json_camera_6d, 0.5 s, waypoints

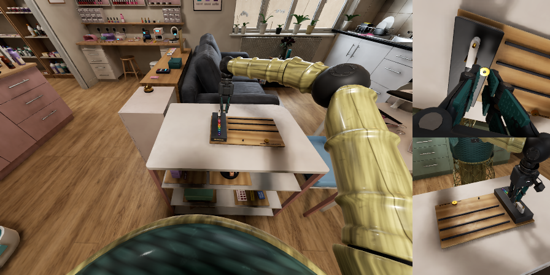R 108 -170 826, -1 88 48, 100 4 -5, 15. Camera 578, 0 -71 -70
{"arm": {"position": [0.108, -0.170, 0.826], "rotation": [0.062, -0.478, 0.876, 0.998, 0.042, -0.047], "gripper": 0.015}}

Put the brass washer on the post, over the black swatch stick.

{"arm": {"position": [0.083, -0.183, 0.845], "rotation": [0.062, -0.492, 0.868, 0.998, 0.039, -0.049], "gripper": 0.010}}
